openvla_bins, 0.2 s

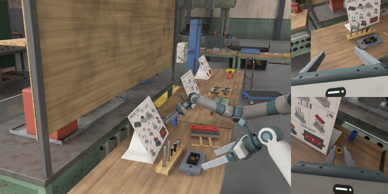R 149 175 1920, -75 65 12, -10 -30 95, 29. L 275 256 1106, -65 46 60, 56 -24 79, 128. Base. Camera 798, 2 -96 -29

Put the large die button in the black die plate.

150 121 97 129 112 123 0 128 128 128 128 128 128 255 128 128 128
